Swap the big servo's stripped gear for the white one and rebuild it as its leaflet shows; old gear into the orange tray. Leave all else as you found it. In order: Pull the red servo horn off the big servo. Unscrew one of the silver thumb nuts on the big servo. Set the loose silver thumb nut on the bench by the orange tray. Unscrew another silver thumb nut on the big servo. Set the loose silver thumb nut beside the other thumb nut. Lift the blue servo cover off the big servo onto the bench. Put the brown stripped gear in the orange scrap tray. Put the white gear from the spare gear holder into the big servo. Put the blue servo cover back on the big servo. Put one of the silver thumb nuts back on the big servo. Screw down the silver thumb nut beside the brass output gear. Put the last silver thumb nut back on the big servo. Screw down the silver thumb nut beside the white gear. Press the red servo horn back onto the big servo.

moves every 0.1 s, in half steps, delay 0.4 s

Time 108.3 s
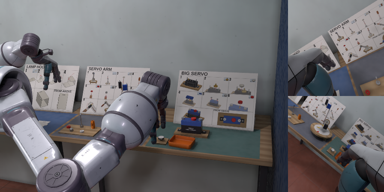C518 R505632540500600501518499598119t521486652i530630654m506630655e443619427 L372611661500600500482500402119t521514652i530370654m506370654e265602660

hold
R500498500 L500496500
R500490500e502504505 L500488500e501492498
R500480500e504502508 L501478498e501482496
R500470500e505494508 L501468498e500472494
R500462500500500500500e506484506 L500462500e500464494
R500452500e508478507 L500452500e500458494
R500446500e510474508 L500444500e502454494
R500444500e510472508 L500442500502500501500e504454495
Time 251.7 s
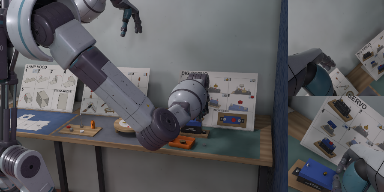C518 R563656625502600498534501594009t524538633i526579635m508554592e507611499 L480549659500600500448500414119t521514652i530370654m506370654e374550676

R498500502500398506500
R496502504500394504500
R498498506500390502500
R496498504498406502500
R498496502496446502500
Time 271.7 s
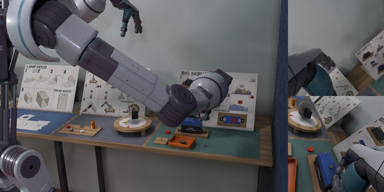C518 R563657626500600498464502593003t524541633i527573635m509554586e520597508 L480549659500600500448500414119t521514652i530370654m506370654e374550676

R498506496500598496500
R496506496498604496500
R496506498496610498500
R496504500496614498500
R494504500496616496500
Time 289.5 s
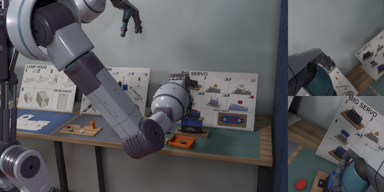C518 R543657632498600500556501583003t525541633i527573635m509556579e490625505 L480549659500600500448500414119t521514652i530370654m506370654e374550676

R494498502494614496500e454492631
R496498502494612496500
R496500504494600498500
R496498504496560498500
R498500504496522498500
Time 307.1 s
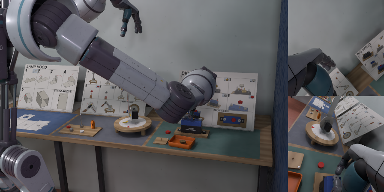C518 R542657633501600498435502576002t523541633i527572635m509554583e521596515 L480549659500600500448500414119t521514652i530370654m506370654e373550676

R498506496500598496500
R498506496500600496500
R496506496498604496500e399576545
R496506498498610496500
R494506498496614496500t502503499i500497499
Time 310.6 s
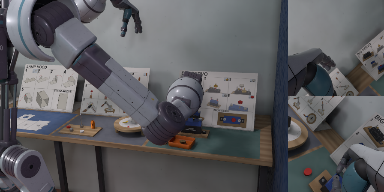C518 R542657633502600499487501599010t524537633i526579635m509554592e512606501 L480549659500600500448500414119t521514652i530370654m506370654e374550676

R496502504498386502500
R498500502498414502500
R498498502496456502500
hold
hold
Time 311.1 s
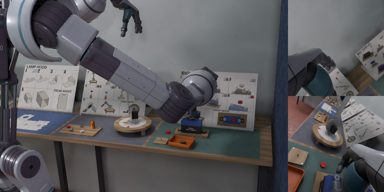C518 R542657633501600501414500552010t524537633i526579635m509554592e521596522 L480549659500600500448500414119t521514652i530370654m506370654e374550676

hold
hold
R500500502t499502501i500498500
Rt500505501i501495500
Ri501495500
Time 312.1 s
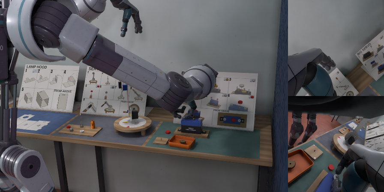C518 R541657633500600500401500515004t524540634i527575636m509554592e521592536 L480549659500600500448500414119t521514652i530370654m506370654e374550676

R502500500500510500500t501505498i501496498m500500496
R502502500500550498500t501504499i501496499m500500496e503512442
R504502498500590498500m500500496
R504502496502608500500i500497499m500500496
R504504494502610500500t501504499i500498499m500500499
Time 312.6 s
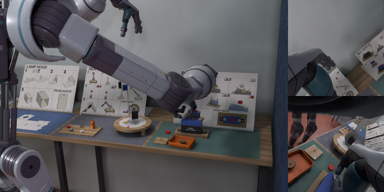C518 R541657633500600500401500515002t524541633i527573635m509554590e521592536 L480549659500600500448500414119t521514652i530370654m506370654e374550676

R502504496502604500500
R500504498504598500500t501503499m500500502e463544408
R498504498504596498500e423582437
R498504496502596498500e400602461
R500504494500598498500e404590479
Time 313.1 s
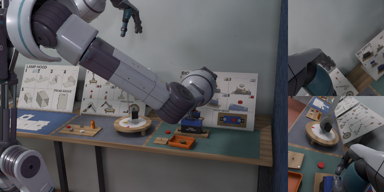C518 R542657633500600498435502576002t524541633i527573635m509554584e520597515 L480549659500600500448500414119t521514652i530370654m506370654e374550676

R498504496500598496500
R498504496500600496500
R496504496498604496500
R496504498498612496500
R496504500496616496500
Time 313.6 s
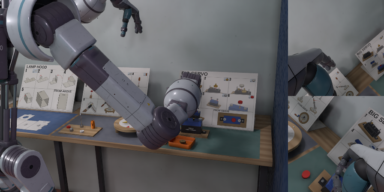C518 R543657632498600499515501599003t523541633i527573635m509554586e503614501 L480549659500600500448500414119t521514652i530370654m506370654e374550676

R494504500496616496500
R494504500494614496500
R494504502494614496500e444504631
R494504504492616496500
R494502504492610498500e464476634
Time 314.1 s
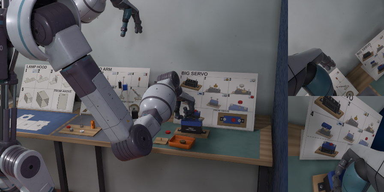C518 R542657631498600501589501545003t523541633i527573635m509554586e479631514 L480549659500600500448500414119t521514652i530370654m506370654e374550676

R494502504494574498500
hold
Rt502502500
hold
hold
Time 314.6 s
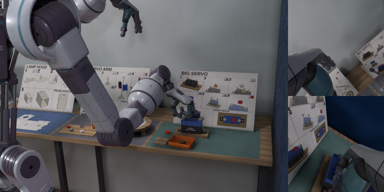C518 R541657631499600502586502449003t523541633i527573635m509554586e463632546 L480549659500600500448500414119t521514652i530370654m506370654e374550676

R500500502t500501500i500499500
R500498502498496500500t499500500i500501500
R502498502500460500500t500499500
R504498500500418502500t500498500i500501500e533518402
R504500496500392502500i500501500
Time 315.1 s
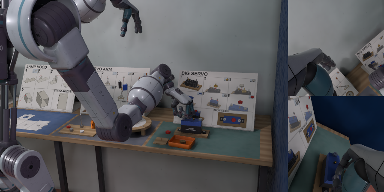C518 R541657631500600501578500438002t524541633i527573635m509554586e463631551 L480549659500600500448500414119t521514652i530370654m506370654e374550676

R506498496502386502500t500497500i499504500m500500502e560504359
R504500498504384502500m500500504
R504500502504384502500m500500505
R502500504504386504500e593456383
R504500502506386504500m500500502
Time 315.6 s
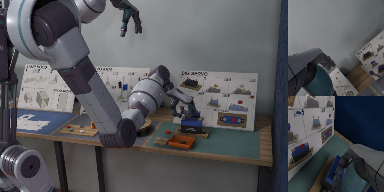C518 R542656631500600498598500481004t524540633i527575635m509554586e469633536 L480549659500600500448500414119t521514652i530370654m506370654e374550676

R504498500506390504500m500500502
R502498500506396506500
R502498502504402506500
R502498504504406506500e568440505
R500498506504406504500e568434523
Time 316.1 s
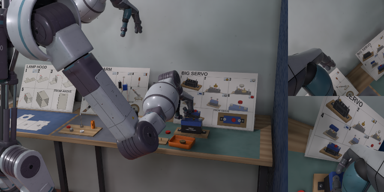C518 R542656632501600497568501574009t524538633i526579635m509554592e490625506 L480549659500600500448500414119t521514652i530370654m506370654e374550676

R498498506502404504500e578418539
R504496502500402504500e567428561
R502502500500398506500
R496504504500394506500
R496500506500390504500
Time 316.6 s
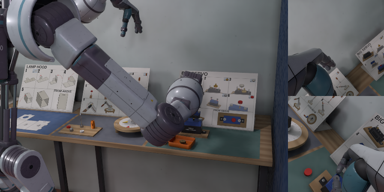C518 R542657633501600499486501599009t524537633i526579635m509554593e511607502 L480549659500600500448500414119t521514652i530370654m506370654e374550676

R496500504498388502500
R496502502498418502500
R498498502498460502500
R502498498496490500500
hold
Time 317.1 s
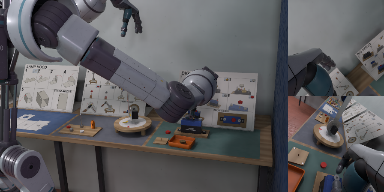C518 R542657633501600501413500550009t524537633i526579635m509554593e521595523 L480549659500600500448500414119t521514652i530370654m506370654e374550676

Ri500499500
Rt501504500i501496500
Rt501505500i501495500
Ri500495500
Rt500498500i500495500
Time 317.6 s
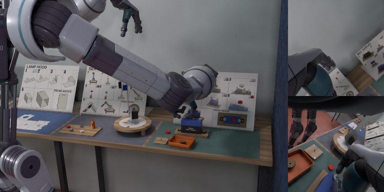C518 R542657633500600500401500515009t524537633i526579635m509554593e521592536 L480549659500600500448500414119t521514652i530370654m506370654e374550676

Rt500499500i500499500
R500502500500502500500t500502499i500498498m500500498
R502502500500532500500m500500497
R504502500500576498500t500505499i500497499m500500496
R504502496500604498500m500500497e497528382
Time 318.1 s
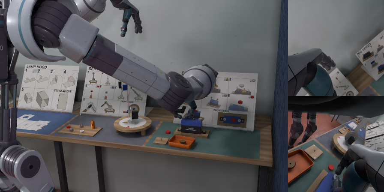C518 R541657633500600500401500515003t524540633i527574636m509554593e521592536 L480549659500600500448500414119t521514652i530370654m506370654e374550676

R504502494502610500500t501504499m500500497
R504502494504606500500
R500504496504600500500e473536398
R500504496502596500500i501497499e451558421
R500504496502594498500e443562441
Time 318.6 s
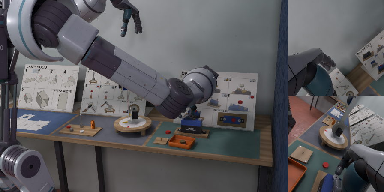C518 R542657633501600498417502556002t523541633i527572635m509554589e521595523 L480549659500600500448500414119t521514652i530370654m506370654e374550676

R500504496502590498500
R498504496502590496500
R498504496500592496500e430564495
R498504498500598496500
R496504498500606496500
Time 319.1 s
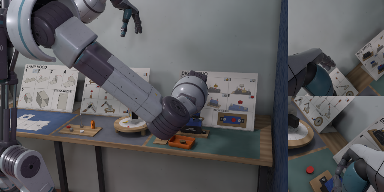C518 R543657633499600498491501600002t523541632i527573635m509554587e513606501 L480550659500600500448500414119t521514652i530370654m506370654e374551676

R496504498498612496500
R496504498496614496500
R494504500496614496500
R494504502496616496500e420528631
R494504502494616498500
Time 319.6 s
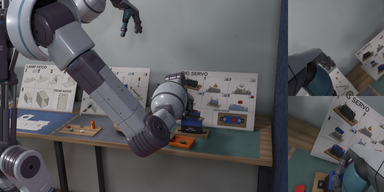C518 R543657632499600500569501573002t523541633i527573635m509554587e495622503 L480549659500600500448500414119t521514652i530370654m506370654e374550676

R494502504494616498500
R494504504494602498500e458482631
R494504504492560498500
R496504502494522498500t503504499i500496499m500500499
R498504500i500495498
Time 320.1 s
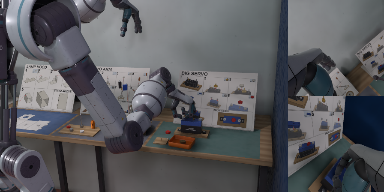C518 R542657631499600502598502480002t522541633i528572635m509554587e472632532 L480549659500600500448500414119t521514652i530370654m506370654e374550676

Rt503504499m500500498
Rt502503499i501497499m500500499
Rt500501500i501499500m500500501
R500502500t499500500i500501500
R500500500t499499500
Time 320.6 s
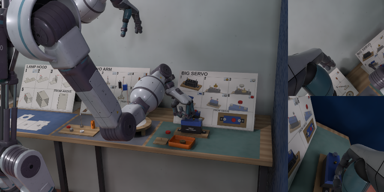C518 R541657631500600501578501437002t524541633i527573635m509554586e467630549 L480549659500600500448500414119t521514652i530370654m506370654e374550676

Rt499498500i499502500
R500498502t500498500i500502500
R498494502t500496500i500504500
R494482500500496500500t500493500i499508500m500500502
R486476500500486500500t501491500i499510500m500500504
R472476502500462500500i499507500m500500505
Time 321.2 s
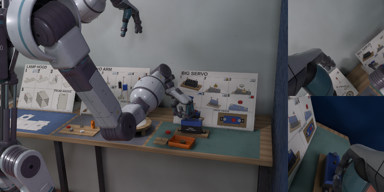C518 R541657631500600500578500437004t523540633i527574635m509554587e467630549 L480549659500600500448500414119t521514652i530370654m506370654e374550676

R458482503500438500500
R454490501500422500500e519520404
R460496500500414502500e531512396
R464504502502412502500e537504396
R468506504502412502500e541494397
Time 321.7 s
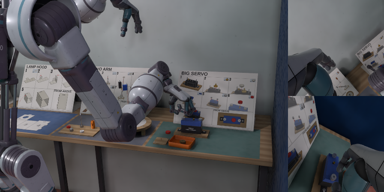C518 R538652632500600500585500448018t524531633i526585635m509554591e467631546 L480549659500600500448500414119t521514652i530370654m506370654e374550676

R468512504502412504500e547486399
R472516504504412504500e553476403
R478528502504412504500e559468409
R486538502504414504500e567460417
R496546502504414504500e573450431
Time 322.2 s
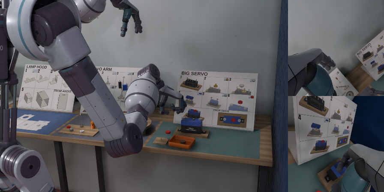C518 R528652633501600498598499519020t524530633i526586635m509554592e475633521 L480549659500600500448500414119t521514652i530370654m506370654e374550676

R502552500504422504500
R504548500504444504500
R502540500502470504500
R500522500502488504500
R500506500502496502500
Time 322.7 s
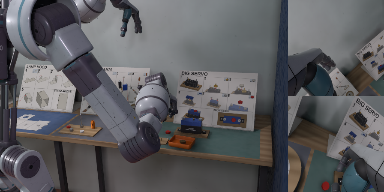C518 R522659634501600498557501582020t524530633i526586635m509554592e491624501 L480549659500600500448500414119t521514652i530370654m506370654e374550676

hold
hold
hold
hold
R502500500
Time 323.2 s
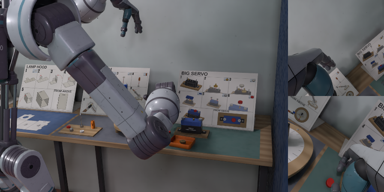C518 R523667634500600499532500595020t524530633i526586635m509554592e497619497 L480549659500600500448500414119t521514652i530370654m506370654e374550676

hold
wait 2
R500520500
R498540500
R498550498
R500540500
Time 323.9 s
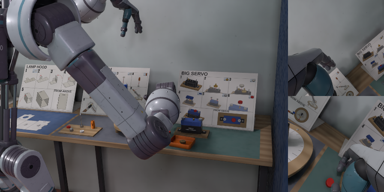C518 R523667634500600500532500595020t524530633i526586635m509554592e497619496 L480549659500600500448500414119t521514652i530370654m506370654e374550676

R500530500
R498520500
hold
Ri499501501
hold
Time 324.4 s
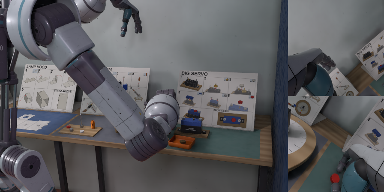C518 R523676634500600500532500595020t524530633i526586635m509554592e495620497 L480549659500600500448500414119t521514652i530370654m506370654e374550676

hold
Rt500501501i500499501
Rt500504501i500496501
Rt500505500
Ri500496501
R500506498i500496501
Rt500502500i500496501
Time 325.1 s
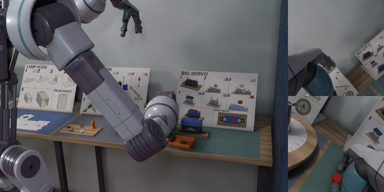C518 R523677634500600500532500595020t524530633i525586634m509554592e494621497 L480549659500600500448500414119t521514652i530370654m506370654e374550676

Rt500502500i501496501
Rt500503500i500496501
Rt500499500i500499500
Rt500501499i500498499m500500497
R500504498t500502498m500499496
